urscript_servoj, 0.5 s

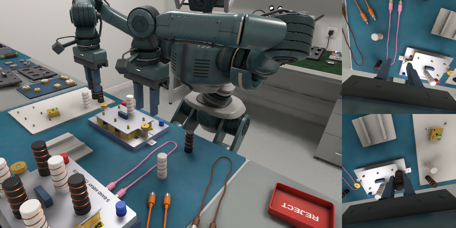R joints 126 31 -111 96 -60 86 -122, 450 -127 134, 0 1 -100, 0 -100 -1, 22. L joints 121 30 -103 94 -63 92 -118, 451 113 146, 0 0 -100, 1 -100 0, 42. Torso joints 272. Base. Camera 822 506 430, -67 -56 -49, -65 76 3
servoj([2.1941, 0.5485, -1.9377, 1.6838, -1.0529, 1.4997, -2.1248]) # right
rq_move(205) # right
servoj([2.1103, 0.5262, -1.7927, 1.6410, -1.1079, 1.5983, -2.0659]) # left
rq_move(158) # left
set_torso([0.272])
set_base([0.000, 0.000, 0.0000])

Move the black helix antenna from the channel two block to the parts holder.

servoj([2.2256, 0.8631, -2.0228, 1.7434, -1.1575, 1.5725, -2.3593]) # right
rq_move(255) # right
servoj([2.1501, 0.2655, -1.7186, 1.6143, -1.0139, 1.5612, -1.8307]) # left
set_base([0.000, 0.000, 0.0001])
